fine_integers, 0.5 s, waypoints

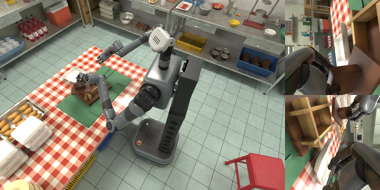R 643 -192 939, 67 -17 -73, 24 97 0, 34, tips 17 22 123, 26 72 125, 6 72 125, -13 41 67. L 654 116 950, 59 39 -71, -55 83 0, 16, tips 17 -30 123, 25 -62 124, 6 -62 124, -14 -42 57. Base. Camera -90 713 1920, 21 -57 -80, -93 -38 2
64346,-19235,93942,2936,23708,-1167,3351,1650,2191,12323,2580,7197,12482,560,7188,12467,-1313,4050,6660,65426,11598,94977,-6898,22755,2828,1577,1735,-2979,12266,2489,-6226,12440,560,-6187,12406,-1350,-4225,5661,0,0,0

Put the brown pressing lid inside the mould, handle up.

64311,-19220,93967,2932,23704,-1164,3323,1658,2169,12325,2555,7133,12478,560,7244,12464,-1332,4048,6671,62732,3557,93744,-13531,20177,5644,176,2021,-5784,11162,2393,-4561,11818,560,-4751,11749,-1326,-4145,5708,1,-1,3
